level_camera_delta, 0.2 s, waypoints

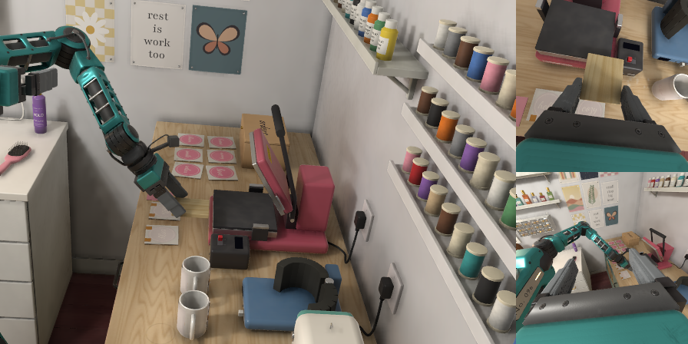R -334 339 875, 12 20 97, 99 -6 -11, 94. L -104 757 1225, 66 75 3, 5 0 -100, 70. Camera 869, 5 47 88, 99 -11 0

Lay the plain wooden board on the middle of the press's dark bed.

R500500500 L526494545500499499490
